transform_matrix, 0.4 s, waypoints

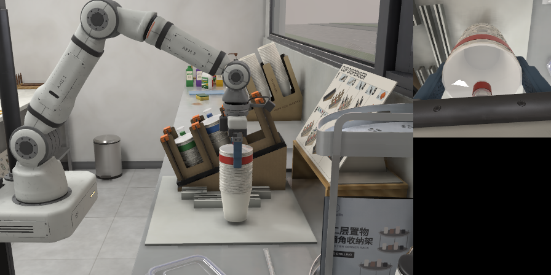R 624 -41 194, 0 0 -100, 5 -100 0, 89. Camera 602 -1214 573, -5 96 -26, 100 5 -1
matrix: 0.999 0.054 -0.002 0.624 0.054 -0.999 -0.001 -0.041 -0.003 0.000 -1.000 0.194; gripper: 0.089

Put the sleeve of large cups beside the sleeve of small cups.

matrix: 0.992 0.053 0.111 0.614 0.053 -0.999 0.006 0.005 0.111 0.000 -0.994 0.332; gripper: 0.087
